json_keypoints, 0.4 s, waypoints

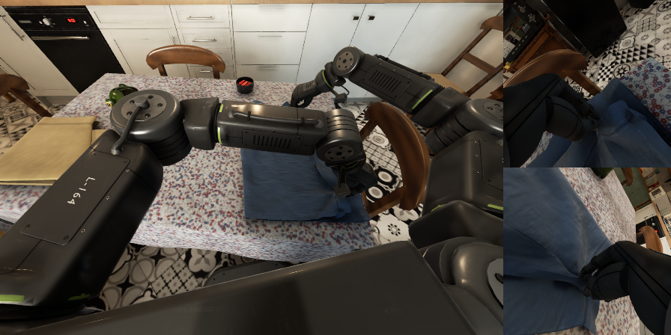R 600 -283 -1, 19 -7 -98, 34 94 0, 0, tips 13 50 97, 19 49 106, 4 35 100, -10 40 102, -24 41 92. L 266 -287 1, 0 0 -100, 20 98 0, 0, tips 12 -31 103, 18 -41 105, 3 -39 105, -11 -38 102, -23 -40 92. Base. Head -11 54. Camera 125 -17 377, 57 -11 -82, -20 -98 0
{"right": {"points": [577.1, -275.3, 116.7, 596.1, -292.7, -0.9, 602.9, -273.9, -0.9], "thumb": [13.4, 50.5, 97.1], "index": [19.1, 48.5, 105.9], "middle": [4.2, 34.9, 99.7], "ring": [-10.4, 39.7, 102.1], "little": [-23.6, 41.5, 91.7]}, "left": {"points": [265.5, -287.3, 121.0, 267.7, -277.2, 1.0, 263.6, -296.8, 1.0], "thumb": [12.0, -31.1, 103.5], "index": [18.0, -40.7, 105.1], "middle": [3.2, -39.3, 105.3], "ring": [-11.0, -38.2, 102.1], "little": [-23.1, -39.7, 91.7]}, "base": [0.0, 0.0, 0.000], "head": [-0.199, 0.950]}

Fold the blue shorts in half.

{"right": {"points": [577.6, -273.7, 116.6, 596.7, -291.1, -1.0, 603.5, -272.3, -1.0], "thumb": [17.6, 66.8, 84.1], "index": [16.3, 25.0, 93.9], "middle": [4.3, 34.7, 100.2], "ring": [-10.4, 39.6, 102.1], "little": [-23.5, 41.4, 91.7]}, "left": {"points": [265.8, -286.1, 121.3, 268.0, -276.0, 1.3, 263.9, -295.6, 1.3], "thumb": [17.9, -67.4, 81.3], "index": [14.5, -17.7, 91.7], "middle": [4.9, -27.1, 97.9], "ring": [-11.0, -38.1, 102.1]}, "base": [0.0, 0.3, 0.000]}
